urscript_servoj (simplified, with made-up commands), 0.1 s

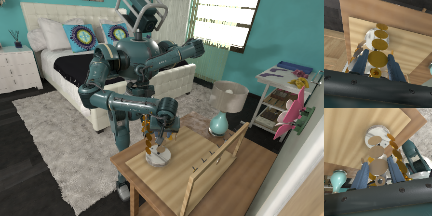R joints 82 34 -77 71 107 -102 -102, 498 -174 271, -35 28 -89, -63 -78 0, 41. L joints 112 -12 -102 107 93 -77 123, 293 -117 269, 27 2 -96, -10 99 -1, 41. Torso joints 490. Base. Camera 923 -577 750, -64 58 -51, 63 77 9
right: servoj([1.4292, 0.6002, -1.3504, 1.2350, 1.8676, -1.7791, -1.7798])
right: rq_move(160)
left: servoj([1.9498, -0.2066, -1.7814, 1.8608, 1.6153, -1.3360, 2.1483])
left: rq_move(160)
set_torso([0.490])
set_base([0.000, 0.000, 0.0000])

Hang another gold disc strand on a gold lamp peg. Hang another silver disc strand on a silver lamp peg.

right: servoj([1.4115, 0.6130, -1.3485, 1.2870, 1.8666, -1.7576, -1.7474])
right: rq_move(174)
left: servoj([1.9349, -0.1920, -1.8023, 1.8456, 1.6017, -1.3270, 2.1273])
left: rq_move(174)
